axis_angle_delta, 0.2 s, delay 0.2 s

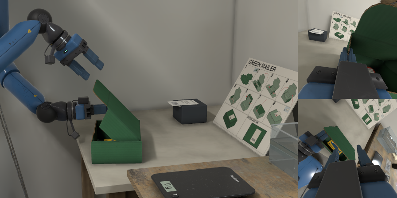R 407 -59 1128, 69 13 -71, 67 -49 56, 59. L 469 49 971, 100 0 3, 0 -100 7, 7. Base. Camera 418 -1517 1379, 11 97 -23, 99 -12 0

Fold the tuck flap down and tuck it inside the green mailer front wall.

right position: 5.3 0.6 -1.2; rotation: -0.69 0.54 0.48 27.5
left position: 0.0 0.0 0.0; rotation: -0.96 -0.29 -0.01 0.2; gripper: 0.0
base: 0.0 0.0 0.0
